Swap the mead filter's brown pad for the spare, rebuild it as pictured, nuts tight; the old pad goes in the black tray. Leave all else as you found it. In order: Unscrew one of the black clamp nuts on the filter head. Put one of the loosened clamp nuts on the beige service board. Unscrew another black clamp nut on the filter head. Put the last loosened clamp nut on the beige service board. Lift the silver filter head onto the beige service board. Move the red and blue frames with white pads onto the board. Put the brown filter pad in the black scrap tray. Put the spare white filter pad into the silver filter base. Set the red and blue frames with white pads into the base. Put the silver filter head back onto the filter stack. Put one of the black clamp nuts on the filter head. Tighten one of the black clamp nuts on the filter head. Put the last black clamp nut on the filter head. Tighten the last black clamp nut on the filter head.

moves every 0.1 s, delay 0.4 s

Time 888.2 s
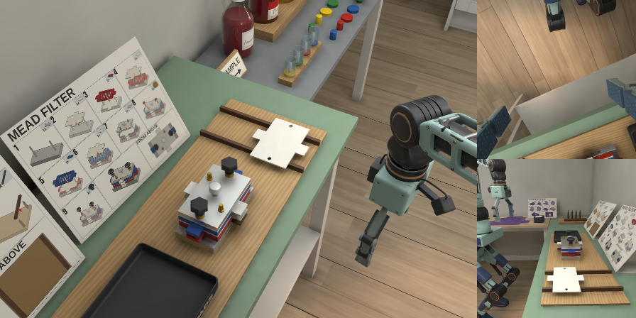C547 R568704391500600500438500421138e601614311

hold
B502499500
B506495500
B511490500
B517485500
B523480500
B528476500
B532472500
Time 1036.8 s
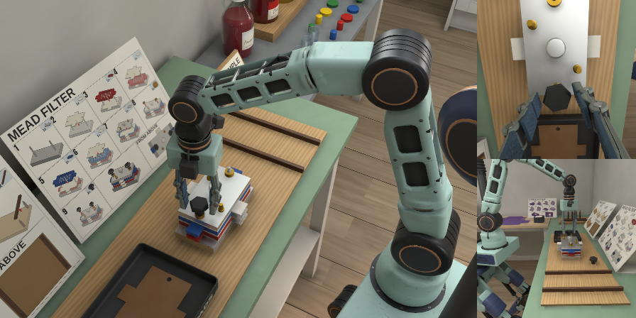C547 R481725426500600500600500498052e558619402

R500500500500500500490
R500500500500500500490
R500500500500505500490
R500500500500525500500
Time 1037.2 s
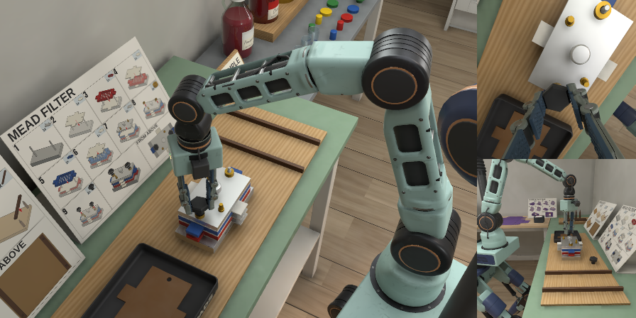C547 R481725426500600500596500528035e558619402

R500500500500547500500
R500500500500557500500
R500500500500559500500
R500500500500559500500
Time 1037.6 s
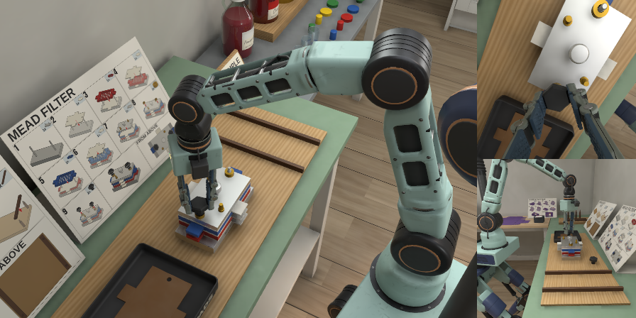C547 R481725426500600500599500512035e558619402

R500500500500559500500
R499500500500558500500
R499500500500559500500
R499500500500558500500
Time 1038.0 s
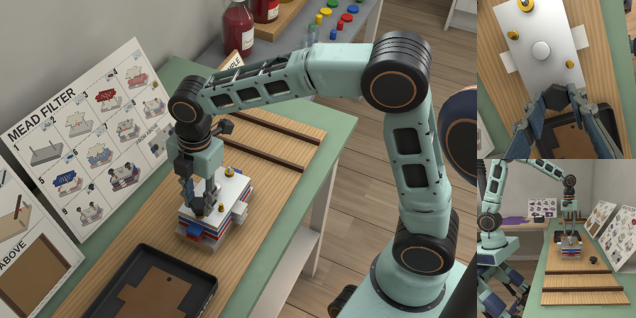C547 R481725426500600500572500430035e557619400

R499500500500558500500
R499500500500559500500
R499500500500558500500
R499500500500558501500
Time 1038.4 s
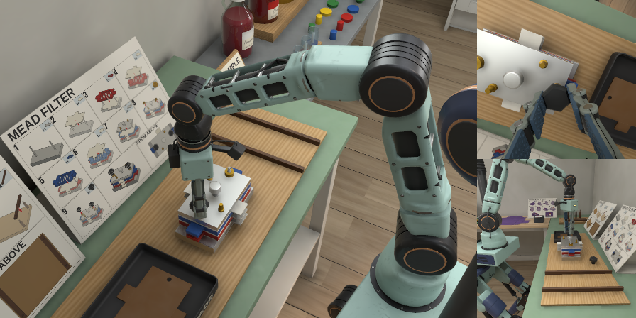C547 R481725426500600500491500400035e557619398

R500501500500558501500
R500501500500557500500
R500501500500558500500e497501492
R500501500500558501500
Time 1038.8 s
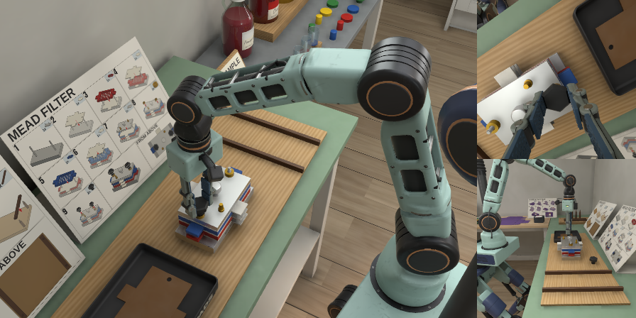C547 R481725426500600500416501446035e556619396

R500501500500558501500
R500501500500559500500
R500501500500559500500
R500501500500558500500
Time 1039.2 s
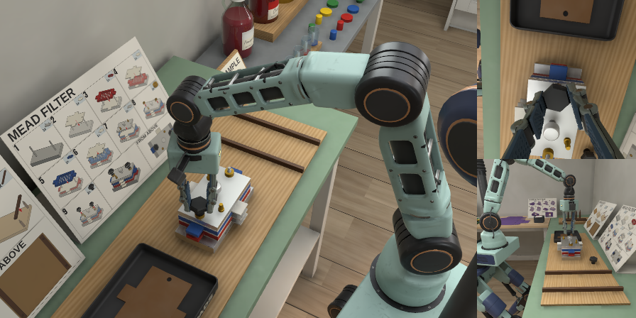C547 R481725426500600500405500531035e555619393

R500501500500559500500
R500501500500558500500
R500501500500554500517e496501490
R500501500500534500500
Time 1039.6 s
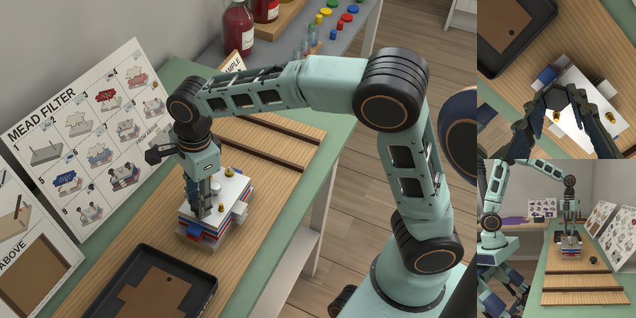C547 R481725426500600500465500594035e554620390

R500501500500512500500
hold
hold
hold
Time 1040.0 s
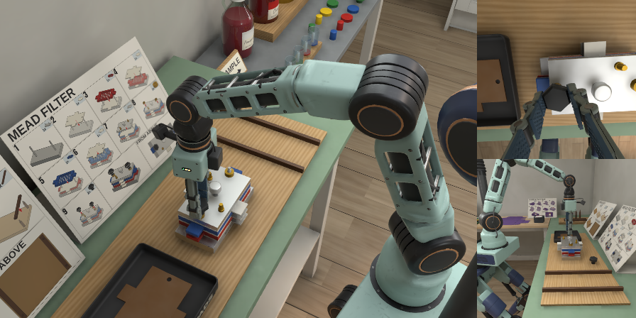C547 R481725426500600500537500593044e552620387

R500500500500475500500
R500500500500450500500
R500499500500443501500
R500499500500442501500
R500500500500441500500
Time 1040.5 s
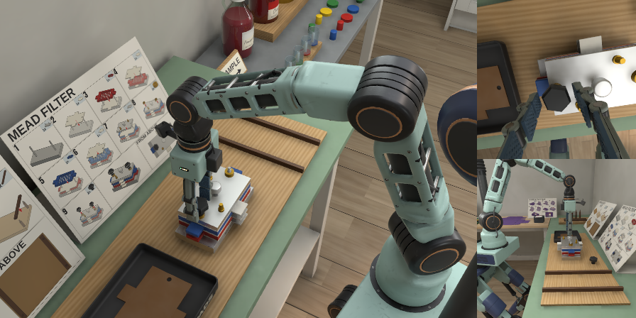C547 R481725426500600500533500595052e552620388

R500500500500441500500
R500500500500441500500
R500500501501441500500
R500500500500441500500
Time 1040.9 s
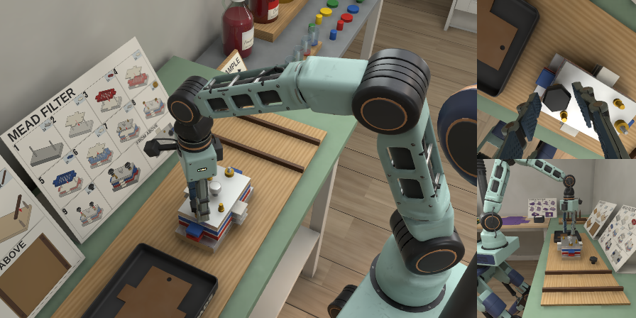C547 R481725426500600500449500586052e554619391

R500500500500442500500
R500500500500443500500
R500500500500441500500
R500500500500441500500
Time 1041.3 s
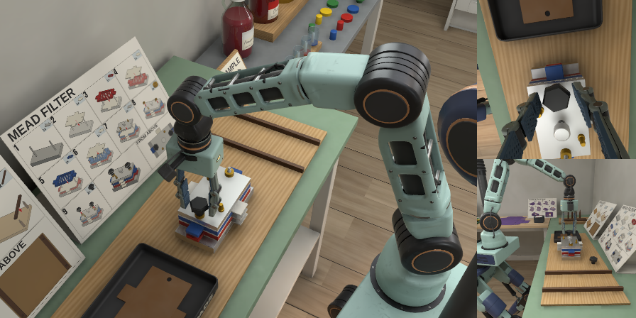C547 R481725426500600501401500512052e555619394

R500500500500441500500
R500500500500442500500
R500500500500442500500
R500500500500441500500
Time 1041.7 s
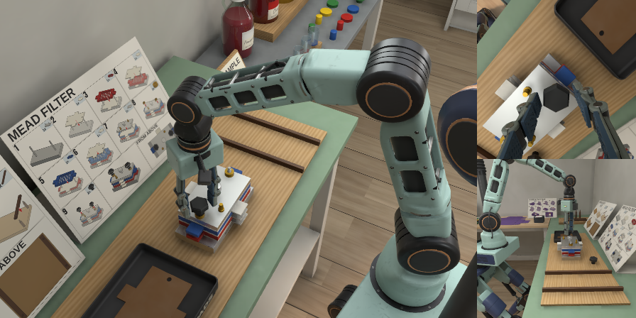C547 R481725426500600500428500430052e556619396

R500500500500442500500
R500500500501442500500
R500500500501442501500
R500500500500441500500
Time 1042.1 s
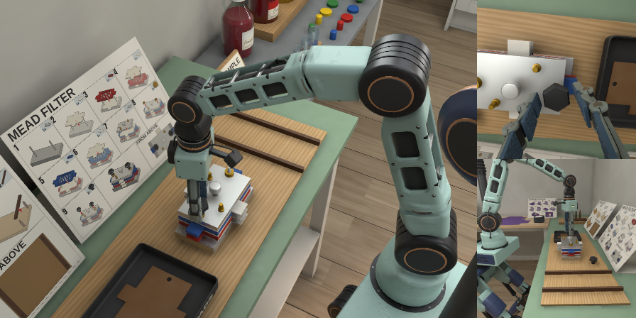C547 R481725426500600500510500400052e557619399

R500500501500442500500
R500500500500442500500e501500501
R501500500500442500500
R500500499501443500500
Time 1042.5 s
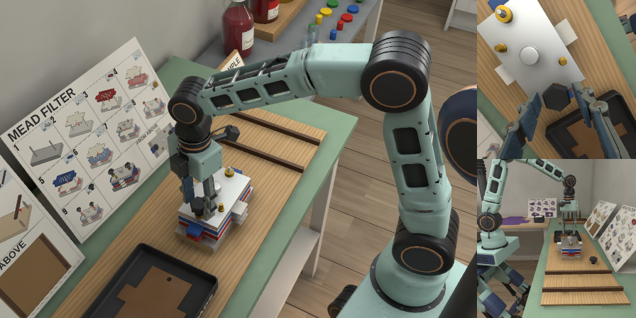C547 R481725426500600500584501446052e558619401

R500500501501441500500
R500500500500442500500
R500500500500446500460
R500500500500466500460
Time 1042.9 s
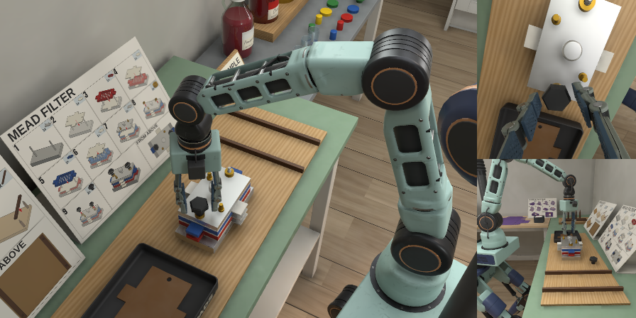C547 R481725426500600500595500531052e558619402

R500500500500488500460
R500500500500498500461
hold
R500500500500501500500
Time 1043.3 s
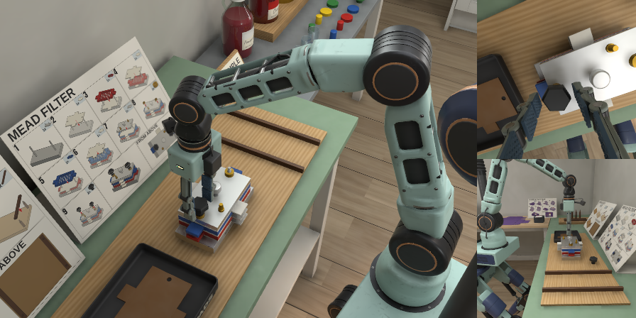C547 R481725426500600500542500591045e559619405

R500500500500505500500
R500500500500525500500
R500500500500547500500
R500500500500556500500
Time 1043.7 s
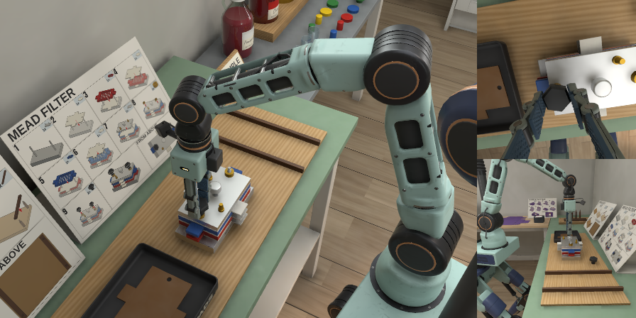C547 R481725426500600500538500593037e559619405

R500500500500558500500
R500500500499559500500
R500500500499558500500
R500500500500559500500
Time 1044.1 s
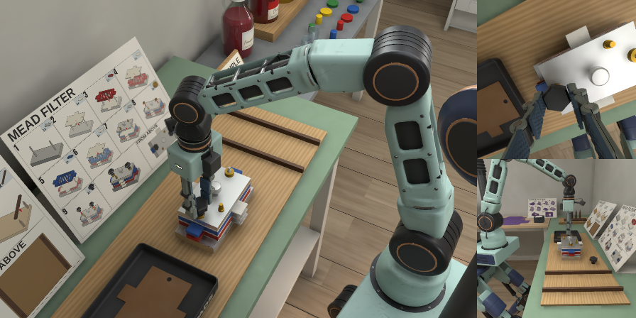C547 R481725426500600500576500564037e559619403

R500500500500559500500
R500500500500559500500
R499500500500559500500
R499500500499559500500
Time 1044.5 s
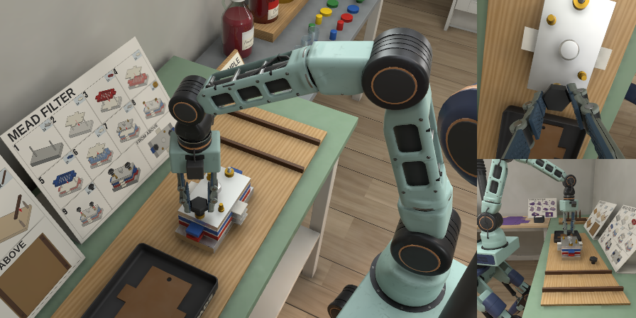C547 R481725426500600500598500480036e558619401

R499500500499559500500
R499500500499558500500
R499500500499559500500
R499500500500559501500e498500492
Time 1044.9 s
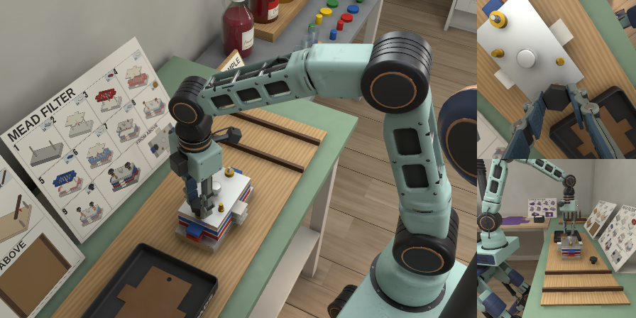C547 R481725426500600501545500411036e557619399

R499500500500559501500
R499501500499558501500
R499501500499559501500
R500501500500558500500
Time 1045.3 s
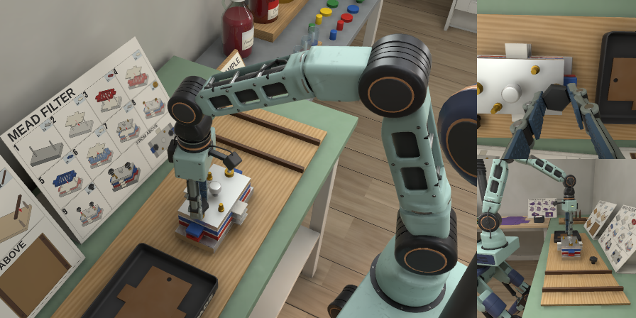C547 R481725426500600500458500409036e556619396

R500501500500559500500
R500501500500558500500
R499501500499558500500
R500501500499559500500
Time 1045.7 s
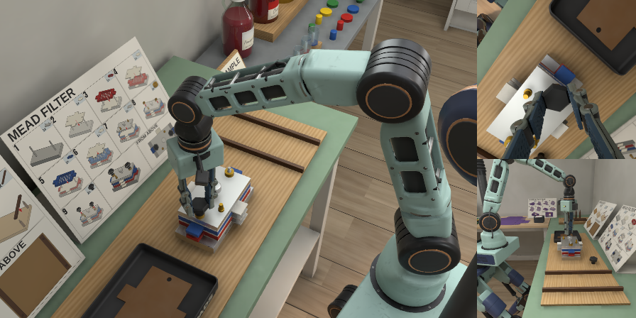C547 R481725426500600500403500476035e555619394

R500501500499559500500
R500501500499558500500e496501491
R500501500499559500500
R500501500499559500500
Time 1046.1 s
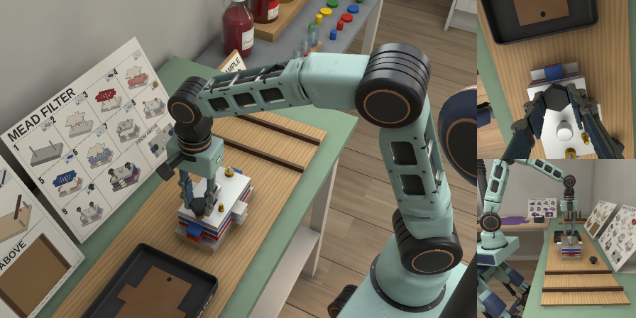C547 R481725426500600501420500560035e554619392

R500501500499554500517
R500501500499534500500
R500501500499512500500
R500500500
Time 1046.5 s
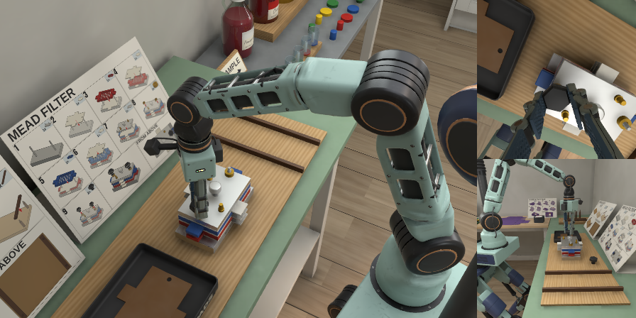C547 R481725426500600501497499600035e553620388

hold
hold
R500500500500475501500
R500500500501451501500
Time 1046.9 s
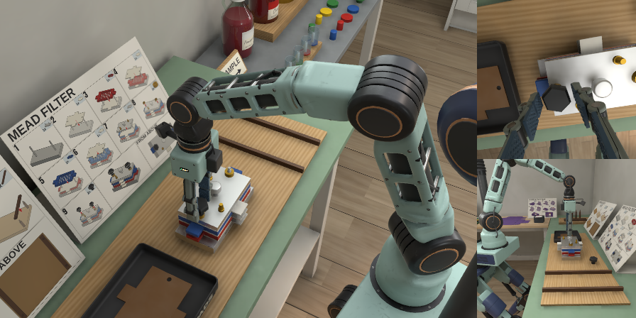C547 R481725426500600500538500592052e552620387

R500499501501443500500
R500500500500442500500
R500500500500442500500
R500500500501442500500
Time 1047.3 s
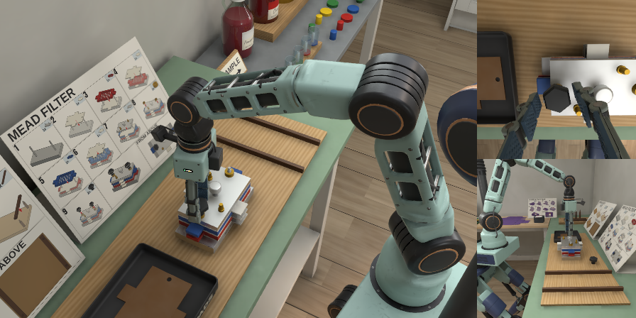C547 R481725426499600500502500600052e553620389

R500500500501443500500
R500500500500442500500
R500500500500442500500
R500500501500442500500
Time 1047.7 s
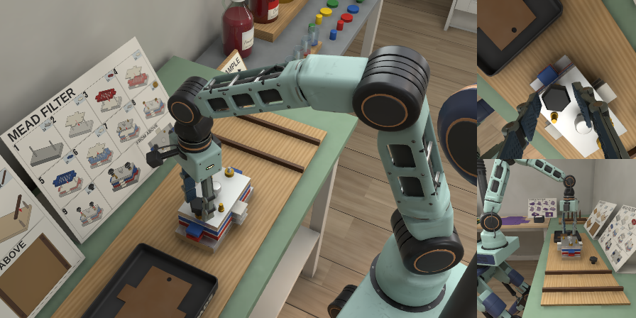C547 R481725426500600500423500564052e554619392

R500500500500441500500
R500500500500443500500
R500500500501442500500
R500500500501442500500
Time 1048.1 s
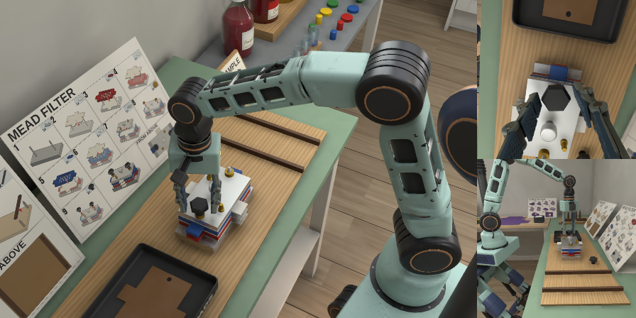C547 R481725426500600500402500481052e555619395

R500500500500442500500
R500500500500443500500
R500500500500442500500
R500500500501443500500
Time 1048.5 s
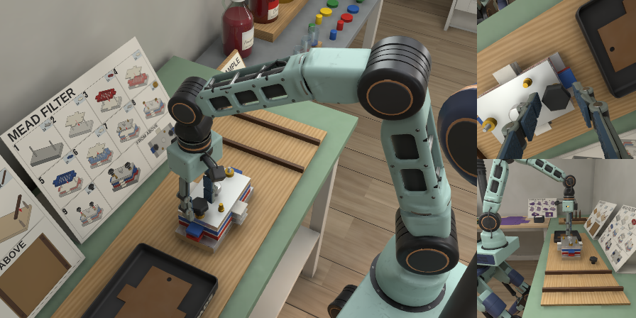C547 R481725426500600501454500411052e556619397

R500500500501443500500
R500500500500442500500
R500500500500441500500
R500500500501443500500e501500501
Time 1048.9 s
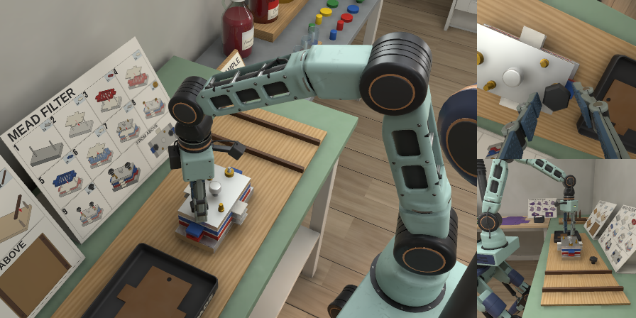C547 R481725426500600500539501408052e557619399

R500500500501442500500
R500500500500446500460
R500500501500467500460
R500500500500489500460
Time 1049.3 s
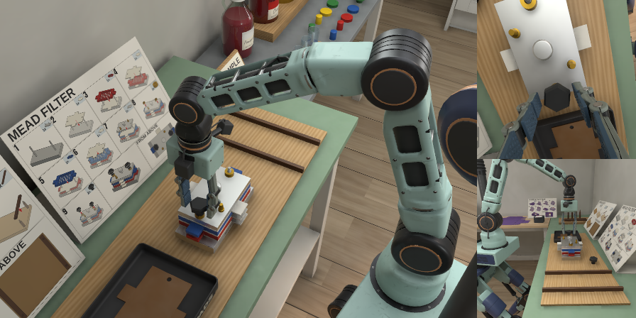C547 R481725426500600500596501472052e558619401

R500500500500499500461
R500500500500500500500
hold
R500500500500504500500
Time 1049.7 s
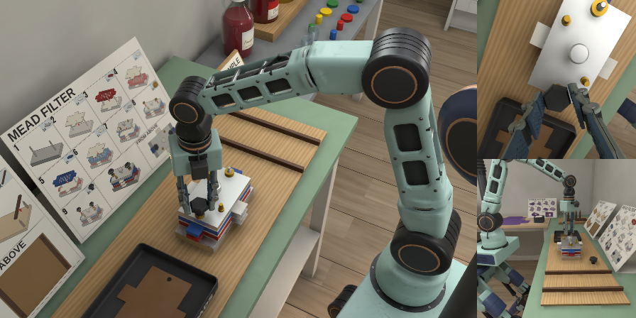C547 R481725426500600500597500523035e558619402

R500500500500525500500
R500500499500547500500
R500500499500557500500
R499500499500558500500
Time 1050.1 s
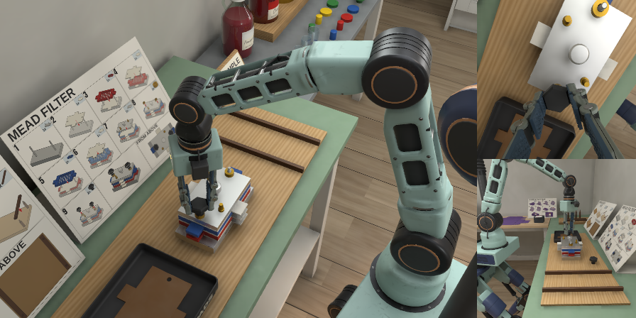C547 R481725426500600500598500521035e558619402

R499500500499557500500
R499500500499558500500
R499500500499558501500
R499500500499559501500
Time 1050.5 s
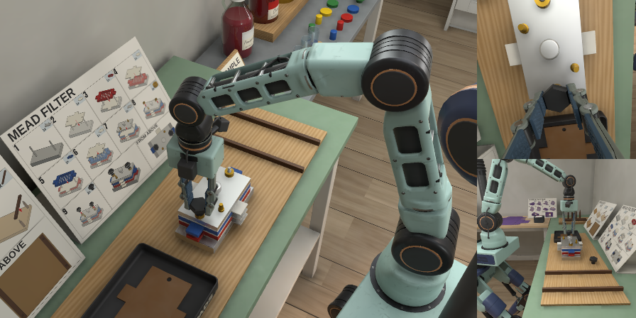C547 R481725426500600501584500445035e558619400

R499500500499558501500
R499500500499559501500
R499500500499558501500
R499500501499559501500
